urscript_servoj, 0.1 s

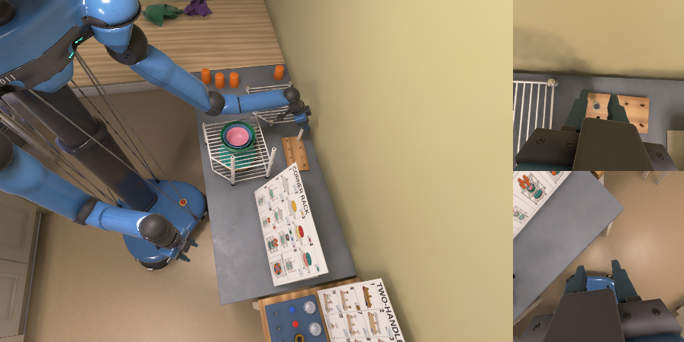R joints -16 4 119 -2 -103 5, 492 -106 1019, 33 6 -94, 18 -98 0, 44. L joints 45 31 64 4 -66 -8, 551 663 955, 39 30 -87, 61 -79 0, 35. Torso joints 783. Base. Camera 717 -148 1997, -19 40 -90, 83 55 7
servoj([-0.2768, 0.0748, 2.0709, -0.0326, -1.8022, 0.0786]) # right
rq_move(136) # right
servoj([0.7810, 0.5455, 1.1196, 0.0679, -1.1494, -0.1353]) # left
rq_move(160) # left
set_torso([0.783])
set_base([0.000, 0.000, 0.0000])

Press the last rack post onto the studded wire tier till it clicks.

servoj([0.7797, 0.5510, 1.0688, 0.0686, -1.1040, -0.1372]) # left
